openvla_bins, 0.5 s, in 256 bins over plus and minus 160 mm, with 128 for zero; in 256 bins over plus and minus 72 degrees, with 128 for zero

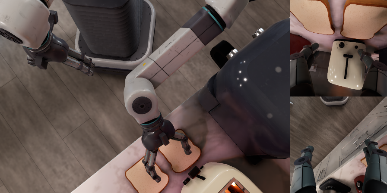R -212 -80 687, 1 22 97, 99 11 -3, 126, tips 0 -75 146, 12 74 147, -12 74 147. L 74 187 761, 36 78 50, 81 -54 25, 99, tips 0 59 146, 12 -58 147, -12 -58 147. Camera 871, -1 -23 -97

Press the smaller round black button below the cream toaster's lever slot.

128 128 128 128 128 128 255 128 128 128 128 128 128 128 128 128 134 138 136 128 128 128 201 128 128 128 128 128 128 128 128 128
